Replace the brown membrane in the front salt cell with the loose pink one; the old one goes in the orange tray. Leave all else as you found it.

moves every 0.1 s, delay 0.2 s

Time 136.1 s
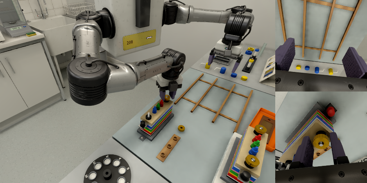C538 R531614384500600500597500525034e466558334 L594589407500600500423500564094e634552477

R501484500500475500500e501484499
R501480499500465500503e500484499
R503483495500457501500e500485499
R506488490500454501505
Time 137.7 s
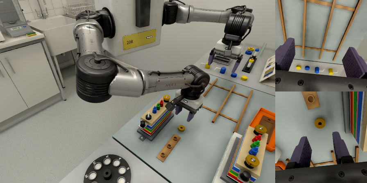C538 R546622362500600501426499568043e471557335 L594589407500600500423500564094e634552477

R500508500
hold
hold
hold
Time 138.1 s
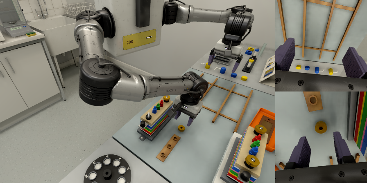C538 R547627362500600500423500564046e472560336 L594589407500600500423500564094e634552477

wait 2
R500506500
R500512500
R500518500
R500520500
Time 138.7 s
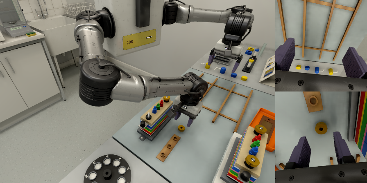C538 R547628361500600500423500564046e472561336 L594589407500600500423500564094e634552478

R500519500
R500517500
R500515500
R500513500
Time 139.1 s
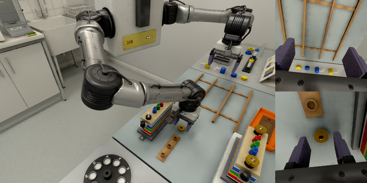C538 R547636361499600500423500564046e473565337 L594589407500600500423500564094e634552478

hold
hold
R500500500
R500500500500500500460
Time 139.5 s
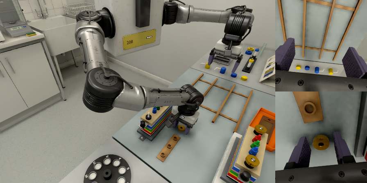C538 R547640361500600500423500564046e473568337 L594589407500600500423500564094e634552478

R500500500500500500460
R500500500500500500460
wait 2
R500500500500500500461
hold
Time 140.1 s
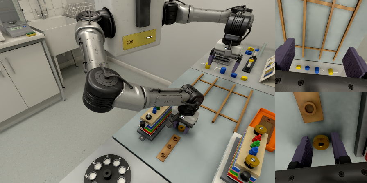C538 R547641361500600500423500564030e473568337 L594589407500600500423500564094e634552478

hold
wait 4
R500493500
R500486500
R500478500500499500500e499486497
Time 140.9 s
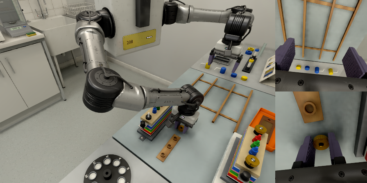C538 R547640361500600500423500564028e473568337 L594589407500600500423500564094e634552478

R499474500501497500500e497482496
R497470499500489500500
R493469499500479500500
R488469499500467500500
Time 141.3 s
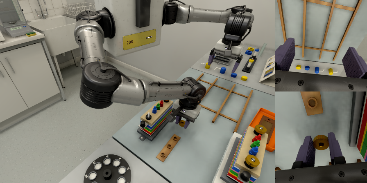C538 R546631361500600500421500561028e472563336 L594589407500600500423500564094e634552478

R482470499501457501500
R474471498501452501500e475477494
R469473497500451500500
R464476497500451500500
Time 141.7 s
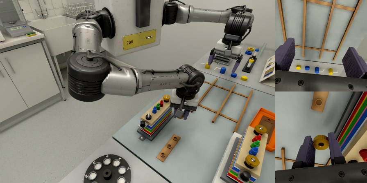C538 R539616361500600500400500504028e464552333 L594589407500600500423500564094e634552478

R460478497501451501500
R460480497501450501500
R461482497501450500500e460487502
R466486497500450500500e464489503
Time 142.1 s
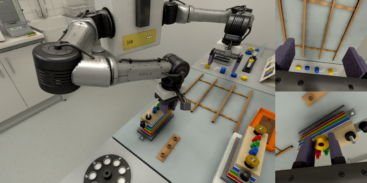C538 R523607359500600500422500437028e447546331 L594589407500600500423500564094e634552478

R472492498500451500500e472494504
R481501498500454501500
R488508499500460501500
R494512499500471500500
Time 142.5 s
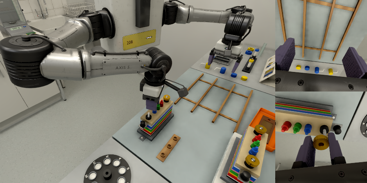C538 R511603358500600500481500402028e434543332 L594589407500600500423500564094e634552478

R498513500501482500500
R500509500500492500500
hold
R500500500500500500500
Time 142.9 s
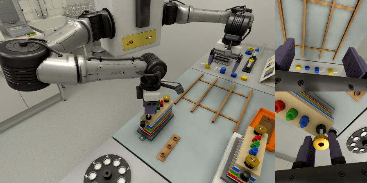C538 R509608358500600500511500401028e433546332 L594589407500600500423500564094e634552477

R500499500
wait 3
R500501500
R500503499
R500505499
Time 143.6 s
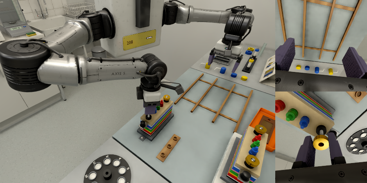C538 R509608358500600500511500401028e433546332 L594589407500600500423500564094e634552477

R500505500
R500505500
R500505500
R500505500
